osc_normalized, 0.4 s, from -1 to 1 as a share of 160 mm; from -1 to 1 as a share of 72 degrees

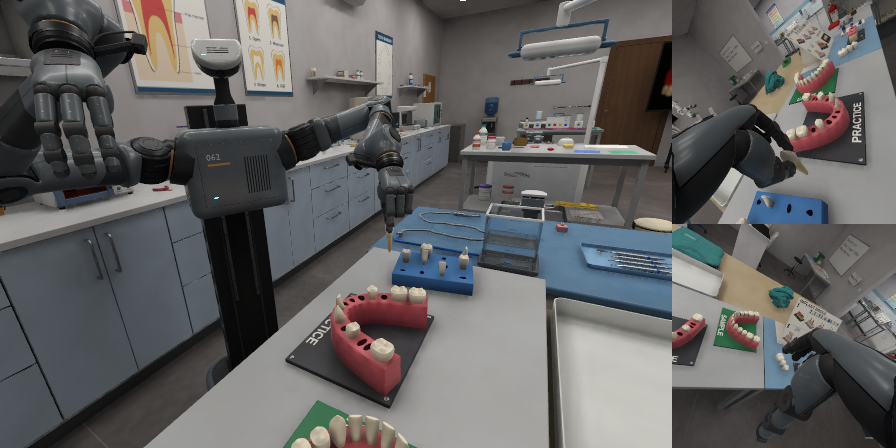R 547 -260 366, 0 0 -100, 100 0 0, 96, tips 17 -13 122, 29 106 123, 6 107 125, -18 107 121. L 523 228 163, 17 -12 -98, -92 34 -20, 4, tips 16 -32 124, 25 -59 125, 6 -44 64, -13 -41 58. Base. Camera 1055 -202 410, -83 45 -33, 49 87 -5

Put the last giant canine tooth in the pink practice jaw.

[0.000, 0.000, 0.000, 0.000, 0.000, 0.000, -1.00, 0.000, 0.000, 0.000, 0.000, 0.000, 0.000, 0.000, 0.000, 0.000, 0.000, 0.000, 0.000, 0.329, -0.596, -0.059, 0.002, 0.010, 0.190, 1.00, 0.000, 0.000, 0.000, 0.000, 0.000, 0.000, 0.000, -0.007, -0.002, 0.000, 0.000, 0.000, 0.000, 0.000, 0.000]
